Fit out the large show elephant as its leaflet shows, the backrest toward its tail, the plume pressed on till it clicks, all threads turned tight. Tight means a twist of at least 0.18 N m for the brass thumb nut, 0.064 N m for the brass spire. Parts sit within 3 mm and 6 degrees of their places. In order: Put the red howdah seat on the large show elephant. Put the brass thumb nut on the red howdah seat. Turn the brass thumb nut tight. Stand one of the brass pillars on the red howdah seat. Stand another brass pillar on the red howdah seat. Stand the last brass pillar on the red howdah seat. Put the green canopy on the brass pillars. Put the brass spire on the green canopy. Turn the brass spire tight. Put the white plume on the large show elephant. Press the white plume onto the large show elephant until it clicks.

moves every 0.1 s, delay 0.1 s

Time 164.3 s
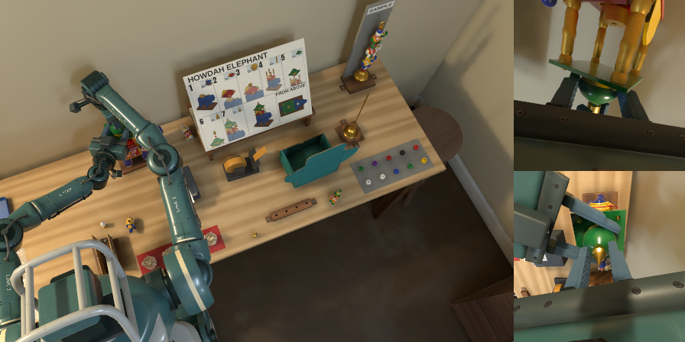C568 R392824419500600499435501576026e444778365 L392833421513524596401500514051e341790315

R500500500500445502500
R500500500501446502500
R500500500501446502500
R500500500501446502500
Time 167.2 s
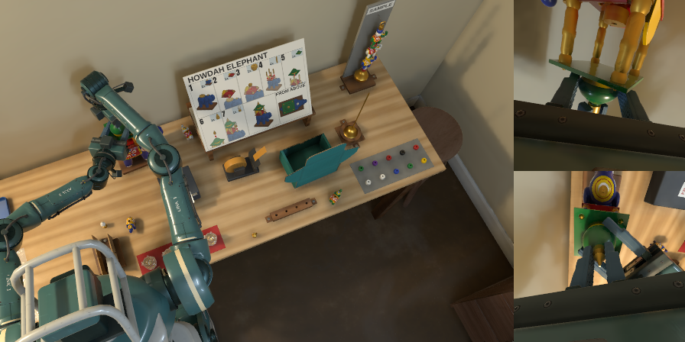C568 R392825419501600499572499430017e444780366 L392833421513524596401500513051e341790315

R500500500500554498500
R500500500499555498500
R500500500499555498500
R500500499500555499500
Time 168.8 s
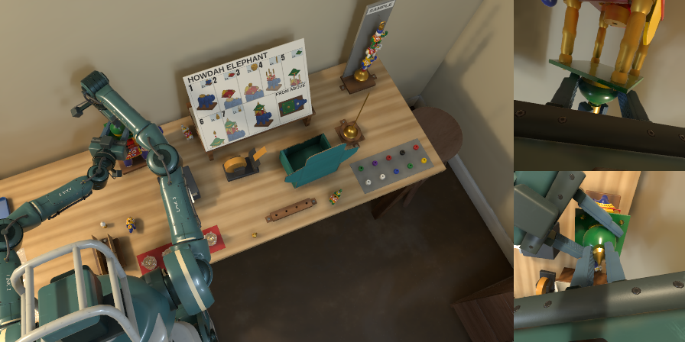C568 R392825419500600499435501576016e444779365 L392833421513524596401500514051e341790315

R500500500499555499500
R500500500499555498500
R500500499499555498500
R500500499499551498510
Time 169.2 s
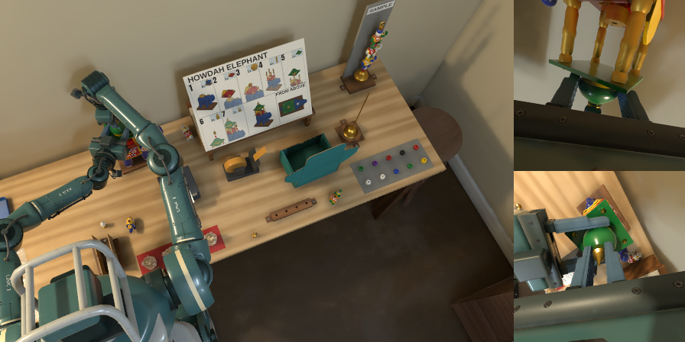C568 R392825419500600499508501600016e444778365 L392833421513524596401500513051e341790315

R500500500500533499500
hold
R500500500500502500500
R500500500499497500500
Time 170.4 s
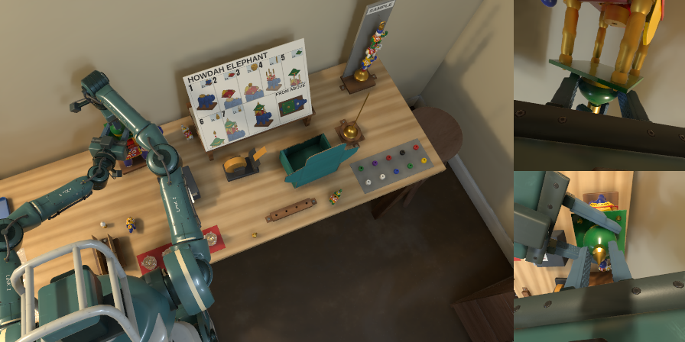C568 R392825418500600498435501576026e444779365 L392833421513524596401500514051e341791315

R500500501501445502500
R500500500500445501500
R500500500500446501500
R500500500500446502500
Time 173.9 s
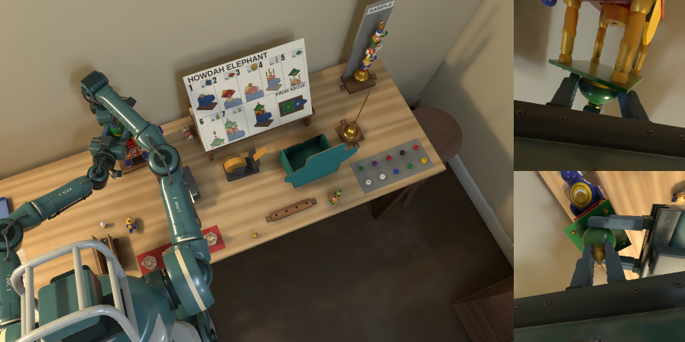C568 R392825419501600499502499400017e444780365 L392833421513524596401500514051e341790315

R500500500499555499500
R500500500499554498500
R500500500499554498500
R500500499500555498500e501496500
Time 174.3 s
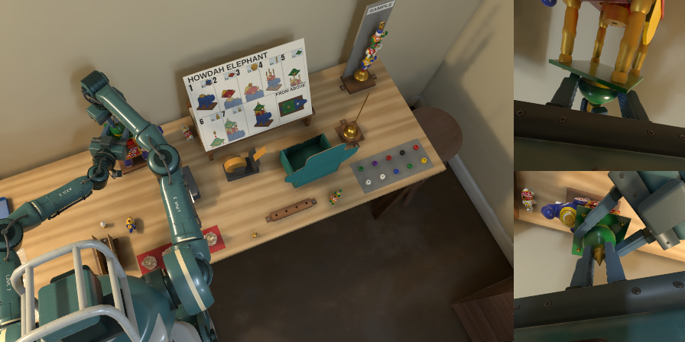C568 R392825419500600498431499428017e443780365 L392833421513524596401500514051e341790315

R500500500500555498500
R500500500500554498500
R499500500500554499500
R500500500500554499500
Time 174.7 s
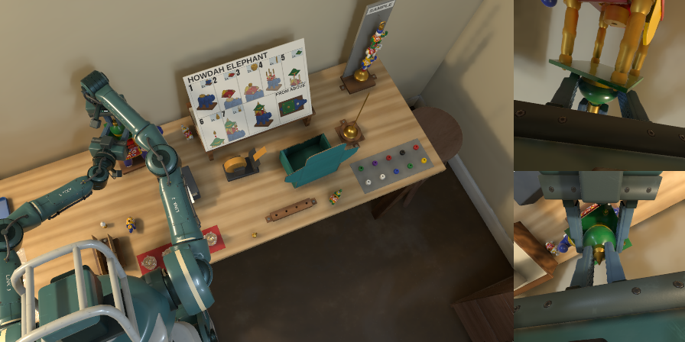C568 R392825419501600498400501499016e443779365 L392833421513524596401500514051e341790315

R500500500500555498500
R500500500499555498500
R500500500499555498500
R500500500500555498500
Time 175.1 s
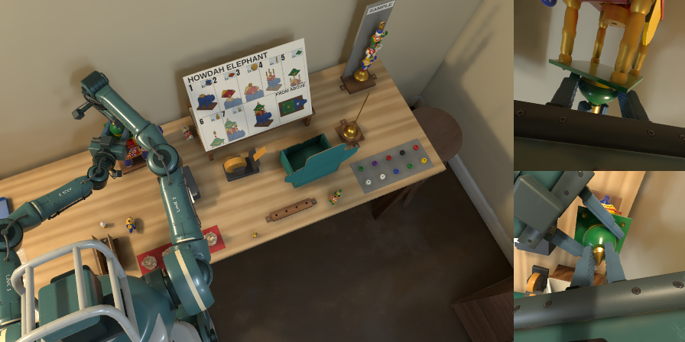C568 R392825419500600499428501569016e444779365 L392833421513525596401500513051e341790315

R500500500500555498500
R500500499499554499500
R500500499499554499500 L501500500
R500500500499551499510
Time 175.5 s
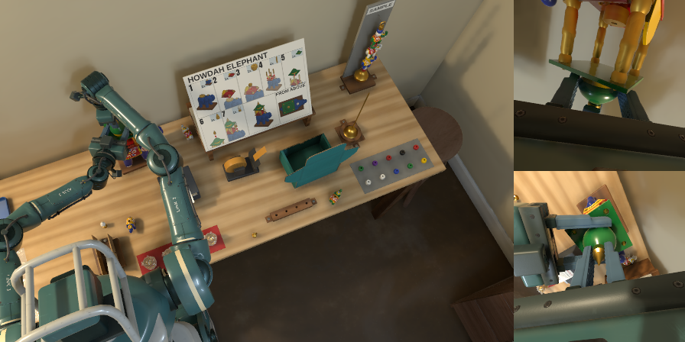C568 R392825419500600499498501600016e444778365 L392833421513524596401500513051e341790315

R499500500499533499500
R500500500500513499500
hold
R501500500500496500500
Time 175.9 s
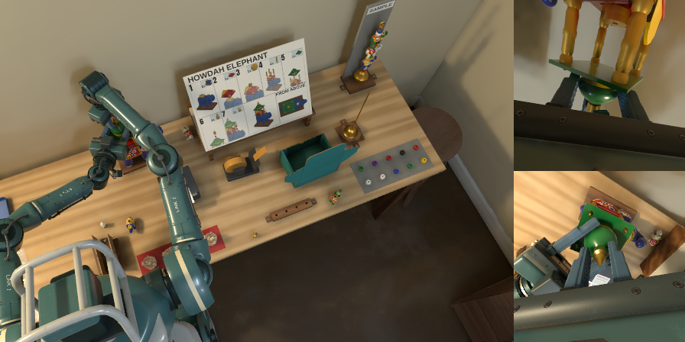C568 R392825419500600499546501589026e444778365 L392833421513524596401500514051e341791315

R500500500500478501500
R500500500500457501500
R500500500500446501500
R500501500500444502500
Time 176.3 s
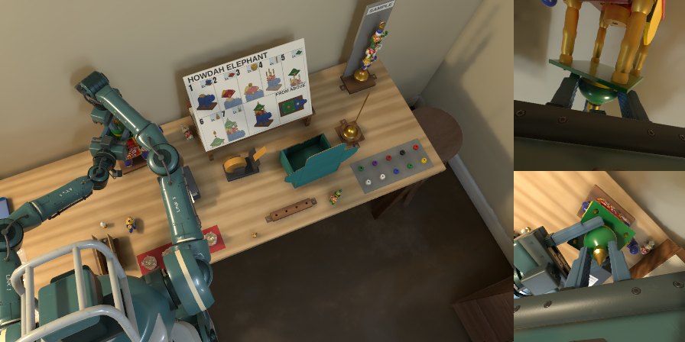C568 R392825419500600499517501599026e444778365 L392833421513524596401500513051e341791315

R500501500500444502500
R500500500500444502500
R500499499501444501500
R500500500501444501500
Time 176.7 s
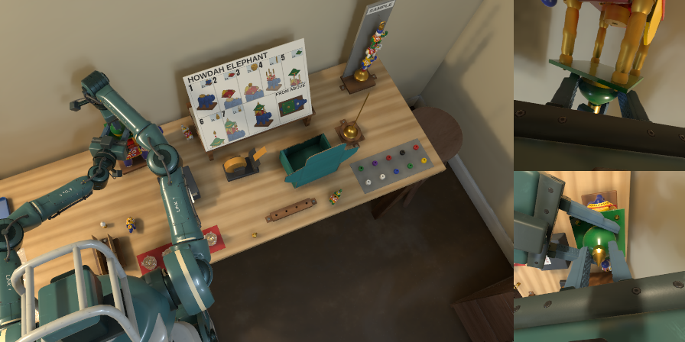C568 R392825418500600498441501581026e444779365 L392833421513524596401500513051e341791315

R500500501501444502500
R500500500500444502500
R500500500500444502500
R500500500500444501500
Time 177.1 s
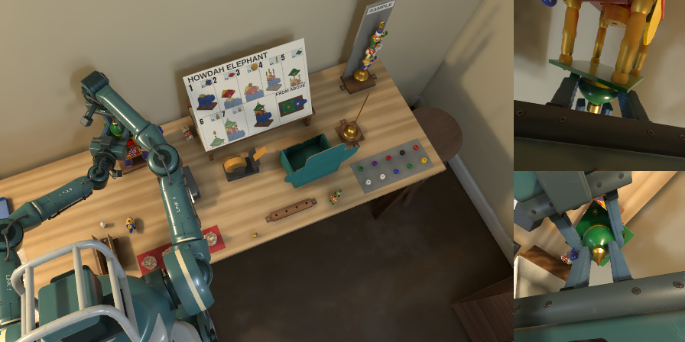C568 R392825418500600499401500513026e444779365 L392833421513524596401500513051e341791315

R500500500501444501500
R500500500501444502500
R500500500500444502500
R500500500500444502500
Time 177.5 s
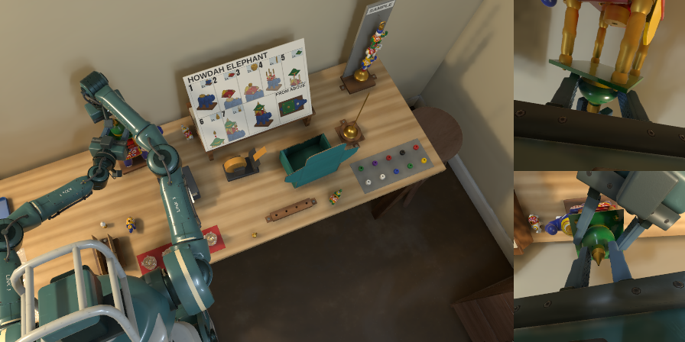C568 R392825418501600499422500437026e444780365 L392833421513524596401500513051e341791315

R500500500500444501500
R501500500500444501500
R500500500500444502500
R500500500500444502500
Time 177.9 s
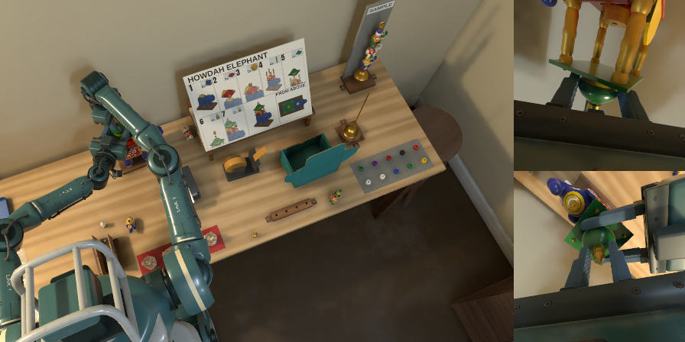C568 R392825418501600499491499400026e443780365 L392833421513524596401500513051e341791315

R500500500501444502500
R500500500501444502500
R500500500500444501500
R500500500500444501500
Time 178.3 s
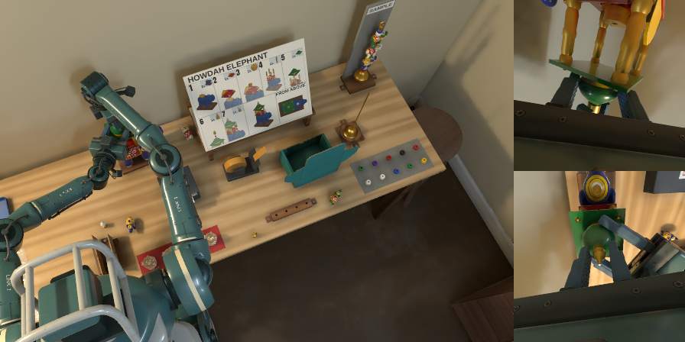C568 R392825418500600500566500425026e444780366 L392833421513524596401500513051e341791315

R499500500500444502500
R500500500500448502500
R501500500500467501500
R500500500500487500500
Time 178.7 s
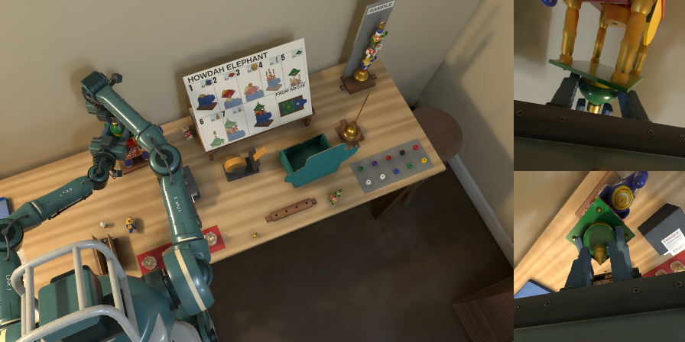C568 R392825418500600499600500493026e444780366 L392833421513524596401500513051e341791315

hold
R500500500500500500483
hold
hold
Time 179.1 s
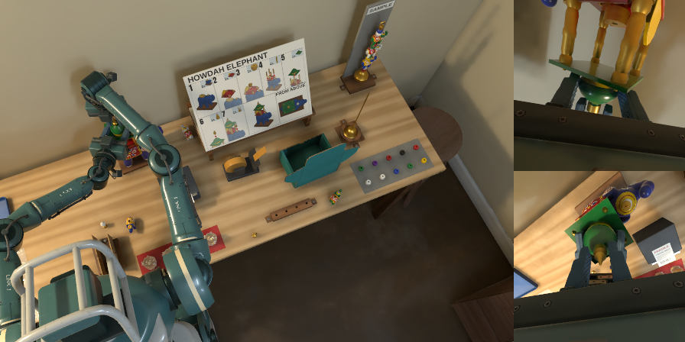C568 R392825418500600499600500505022e444781366 L392833421513524596401500513051e341791315

hold
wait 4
R499500499
hold
hold
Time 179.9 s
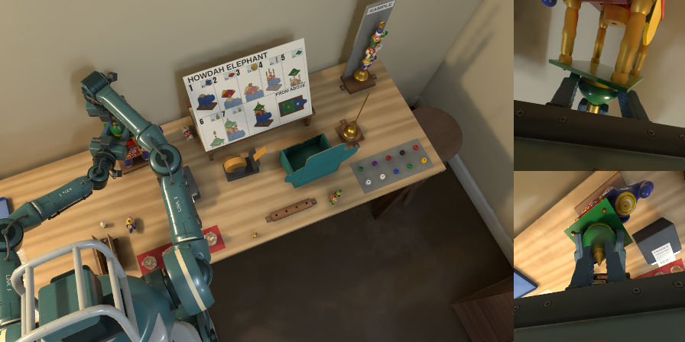C568 R392825418500600499600500505017e444781366 L392833421513524596401500513051e341791315

R499500500500500500500
hold
R499500500500504500500
R500500500500522500500
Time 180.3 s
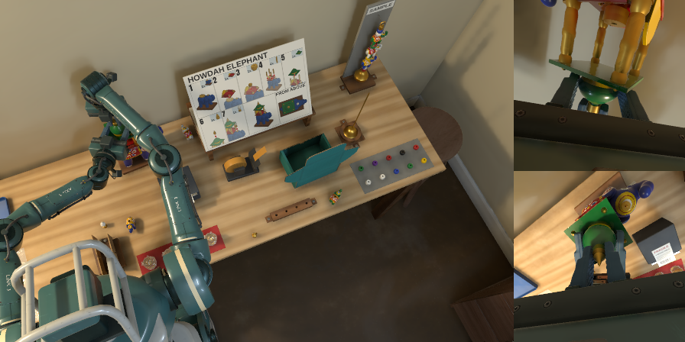C568 R392825418500600499600500505017e444780366 L392833421513524596401500513051e341791315

R500500499500542499500
R500500499500552498500
R499500500500554498500
R499500500499554499500
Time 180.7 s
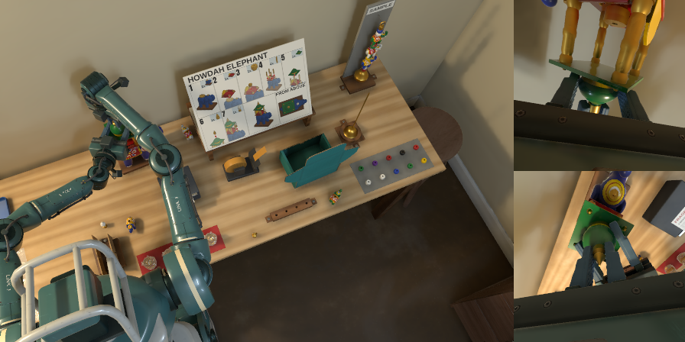C568 R392825418501600500586499448017e444780366 L392833421513524596401500513051e341791315

R500500500499554499500
R500500499499555499500
R500500499500555498500
R499500499500555498500e498496499
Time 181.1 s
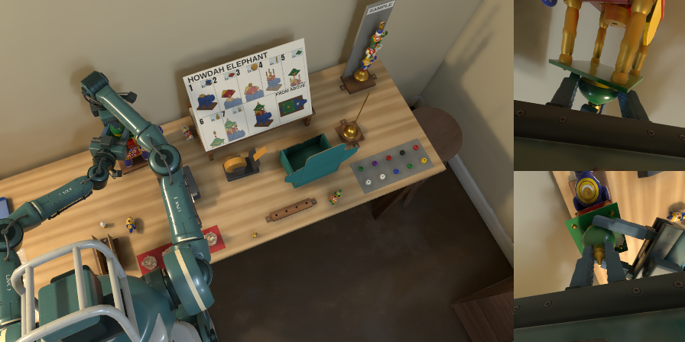C568 R392825418500600499524499403017e444780366 L392833421513525596401500513051e341790315

R499500499499555498500
R499500499499555499500
R499500499499555499500
R499500499499554499500
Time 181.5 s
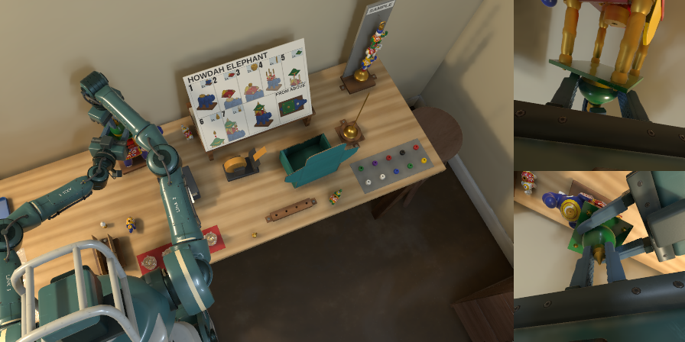C568 R392825419501600499448500415017e444779365 L392833421513524596401500513051e341791315

R499500499499554499500
R499500499499554499500
R499500499499555499500
R499500499500555498500
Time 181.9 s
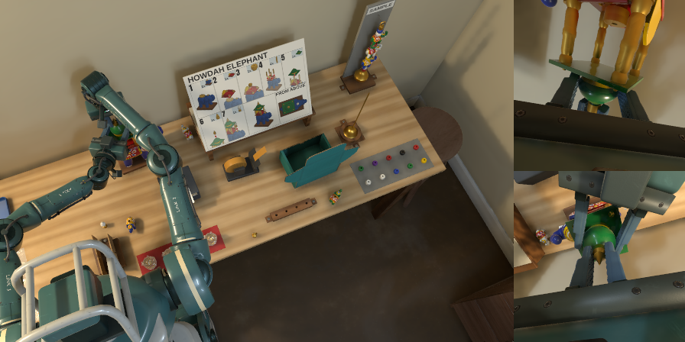C568 R392825418500600499403500476017e444779365 L392833421513524596401500513051e341791315

R499500499500554498500
R499500499499554499500
R499500500499555499500
R499500500499555499500
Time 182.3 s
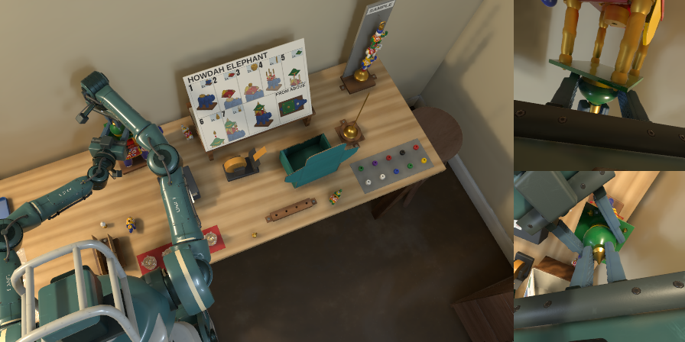C568 R392825418500600499414501552017e444779365 L392833421513524596401500513051e341791315

R499500500500554498500
R500500500500546498500
R500500500500536499500
R500500500500527499500
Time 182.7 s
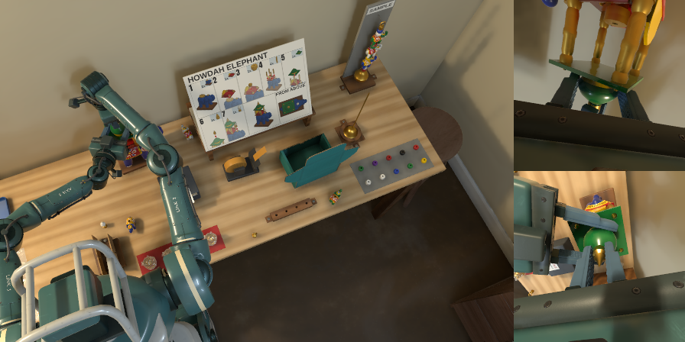C568 R392825418500600499468501595017e444779365 L392833421514525596401500514051e341791315

R501500500499520499500
R500500500499512500500
hold
hold
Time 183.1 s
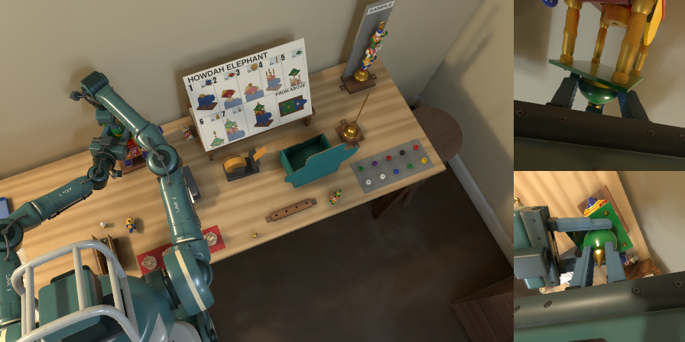C568 R391825418499600499491501600017e444779365 L393833421513524596401500514051e341791315

R501500500500512499500
R501500500500524499500
R501500499500526499500
R500500499499519499500
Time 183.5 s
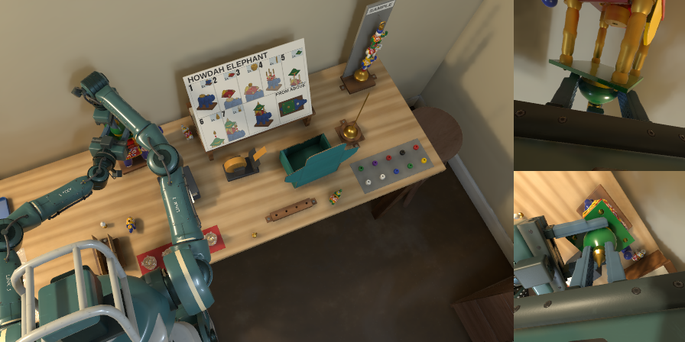C568 R392825419500600500513500599017e444779365 L392833421513524596401500514051e341791315

R500500499499511500500
hold
hold
hold
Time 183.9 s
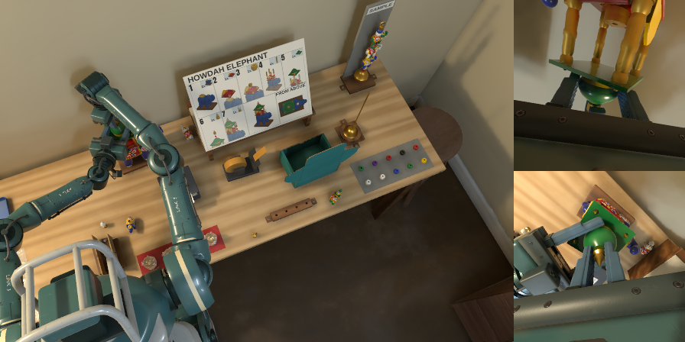C568 R392825418499600500526500596016e445778365 L393833421513524596401500514051e341791315

R500500499499508499500
R500500499499516499500
R500500499500517499500
R500500499500513500500
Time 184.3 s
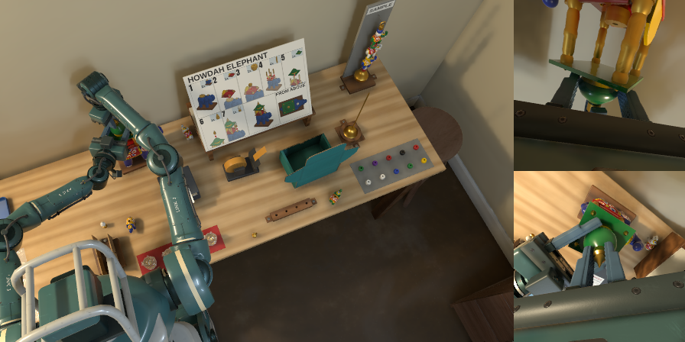C568 R392825419500600500539500592017e444778365 L393833421514524596401500514051e341791315

R500500499499507500500
hold
hold
hold
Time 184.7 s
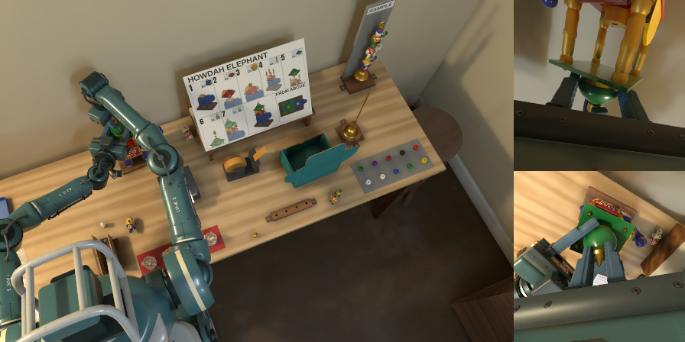C568 R392825419500600500547500588017e444778365 L392833421514525596401500514051e341790315

R500500499500500500510 L499500501500499500524
R500500499500500500509
hold
L501500500
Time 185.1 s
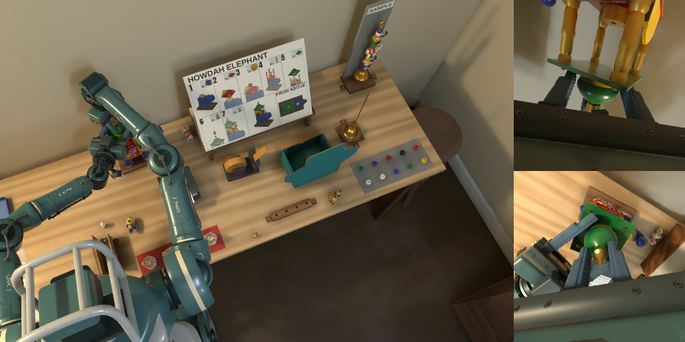C568 R392825418500600500547500588026e445778365 L392833421513524596401500513066e341790315

hold
hold
L499498493
L497495480e486488495
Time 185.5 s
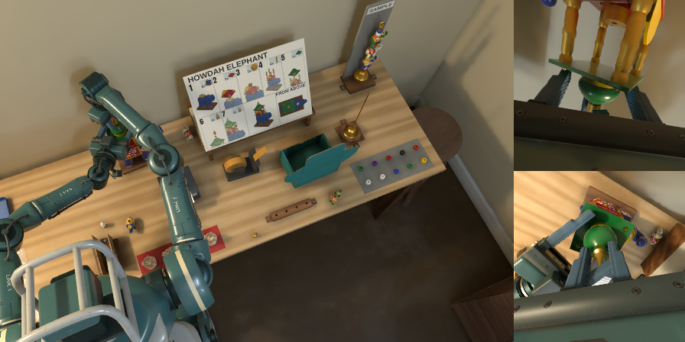C568 R392825418500600500547500588026e445778365 L392833421513525596401500513075e341790315

R500492500 L494492467
R500479499 L491490458499500500500
R499468496500499501500 L484490455496500501500
R497465492500496501500 L476491455492501501500
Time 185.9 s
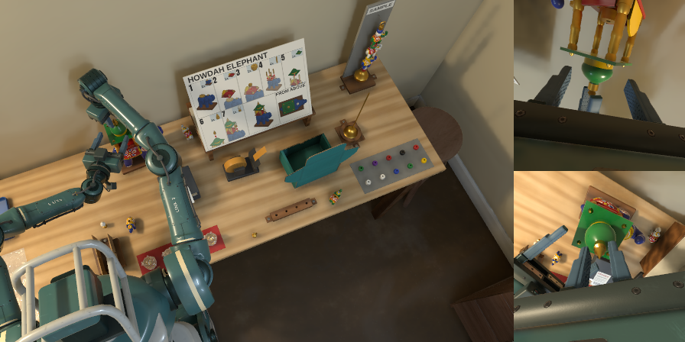C568 R392819418500600500547500588026e444777365 L389829406513525596401500513075e332784311

R496473486501493501500 L470494455490501502500
R494487479501490502500 L467497455489500502500
R494504473501487503510 L466500454488500502500e472467466
R492520466501484504500 L466503454488500502500e475469464
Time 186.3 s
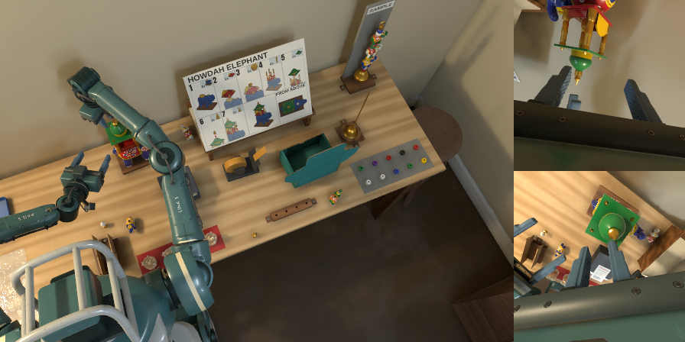C568 R390811411497600501536500593026e447771364 L377827387512539591401500513075e318772300

R491532463501482504500e532508507 L466504454488500502500
R490539462501482505500e525513507 L466505454488500501500
R490541463500483505500 L466505454488500501500
R490543464500483504500 L465507454488500502500e478488454
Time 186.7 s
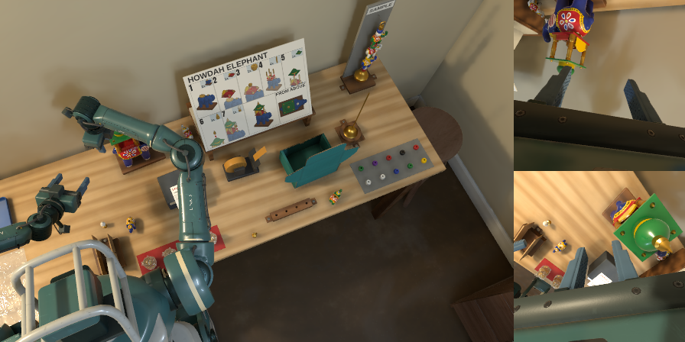C568 R386824396491600501512500599036e460774367 L363828368511553584401500513075e308761284

R491544465500483504500 L465507453488500502500e474499450
R491544465500484504500 L465507453488500502500e474506447
R491544465499484505500 L465507453488500502500e477509444
R491544465499484504500 L466507453488500502500e480515442
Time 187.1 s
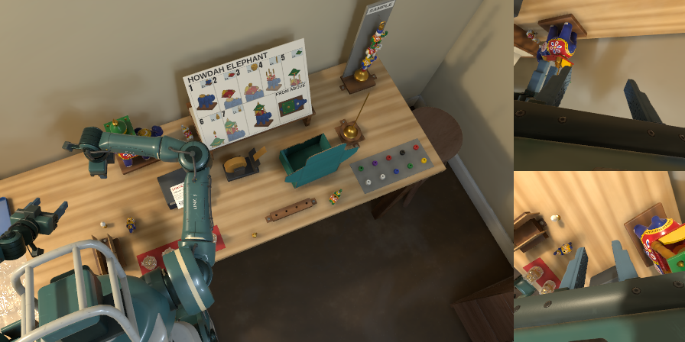C568 R382843381485599498488500599036e464783369 L349831349510566574401500513075e298759263

R491545465499484504500 L465506453487500502500e482524440
R491544464499484504500 L465505453487500501500e485534438
R491543464499483504500 L470504458489501501500e491536445
R491542463498483504500 L477504467492501501500e496532458
